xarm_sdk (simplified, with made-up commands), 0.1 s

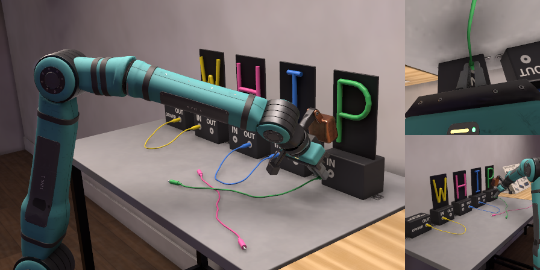R 774 -349 52, 62 18 -76, -28 96 0, 10. Camera 108 -1462 579, 29 91 -30, 94 -32 -6
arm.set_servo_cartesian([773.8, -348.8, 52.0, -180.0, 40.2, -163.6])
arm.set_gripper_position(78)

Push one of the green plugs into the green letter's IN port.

arm.set_servo_cartesian([782.1, -346.5, 52.4, -180.0, 40.3, -163.6])
arm.set_gripper_position(2)
